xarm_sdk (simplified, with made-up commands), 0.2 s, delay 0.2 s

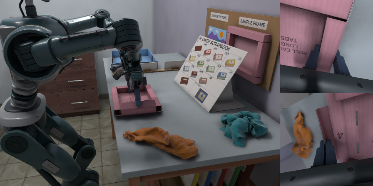R 407 -177 65, -6 -58 -81, 7 81 -58, 1. L 427 98 14, 1 0 -100, 9 100 0, 30. Base. Camera 205 -1023 503, 22 89 -41, 97 -25 -2
right.set_servo_cartesian([406.6, -177.2, 65.1, -144.2, -0.1, 174.6])
right.set_gripper_position(10)
left.set_servo_cartesian([427.0, 97.7, 13.7, -179.9, 0.8, 174.8])
left.set_gripper_position(230)
base.move(0.0, 0.0, 0.0)

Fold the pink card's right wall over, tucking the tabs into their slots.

right.set_servo_cartesian([408.0, -179.8, 62.1, -144.2, -0.1, 175.1])
right.set_gripper_position(315)
left.set_servo_cartesian([426.1, 99.9, -1.1, -180.1, 0.5, 175.1])
left.set_gripper_position(202)
